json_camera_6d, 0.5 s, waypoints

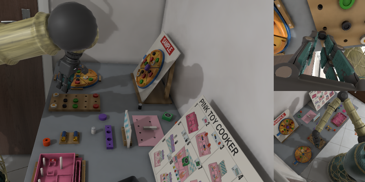R -343 -25 1210, -38 74 56, -37 43 -82, 18. Camera 683, 11 -86 -50
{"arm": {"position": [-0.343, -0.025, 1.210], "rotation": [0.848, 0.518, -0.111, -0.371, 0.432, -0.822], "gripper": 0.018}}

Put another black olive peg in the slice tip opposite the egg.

{"arm": {"position": [-0.366, -0.125, 1.351], "rotation": [0.849, 0.517, -0.110, -0.369, 0.430, -0.824], "gripper": 0.012}}
